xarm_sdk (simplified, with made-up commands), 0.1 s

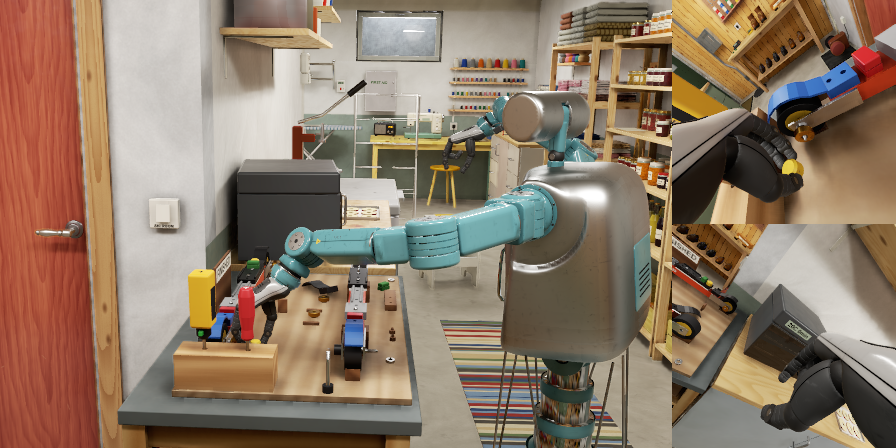R 459 -308 1218, 17 5 -98, 95 26 18, 21, tips 15 22 125, 15 72 126, 6 44 74. L 481 613 951, 0 0 -100, -65 -76 0, 16, tips 15 -30 124, 24 -61 125, 6 -62 125. Base. Camera -410 1676 1495, 54 -82 -21, -84 -55 1
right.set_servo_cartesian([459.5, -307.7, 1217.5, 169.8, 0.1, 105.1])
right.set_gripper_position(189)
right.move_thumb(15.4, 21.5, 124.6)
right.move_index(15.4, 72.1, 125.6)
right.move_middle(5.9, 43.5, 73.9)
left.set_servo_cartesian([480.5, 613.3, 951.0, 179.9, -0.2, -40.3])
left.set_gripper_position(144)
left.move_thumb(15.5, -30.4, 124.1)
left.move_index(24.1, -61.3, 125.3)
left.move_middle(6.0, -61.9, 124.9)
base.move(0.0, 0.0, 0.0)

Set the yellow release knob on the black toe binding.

right.set_gripper_position(191)
right.move_thumb(15.6, 21.3, 124.6)
right.move_index(15.3, 71.9, 125.6)
right.move_middle(5.7, 43.8, 73.6)
left.set_servo_cartesian([484.0, 579.4, 972.4, 179.9, -0.2, -43.4])
left.set_gripper_position(16)
left.move_thumb(16.1, -40.3, 121.2)
left.move_index(23.0, -55.2, 123.5)
left.move_middle(5.8, -57.3, 123.1)
base.move(-0.1, -0.1, 0.0)
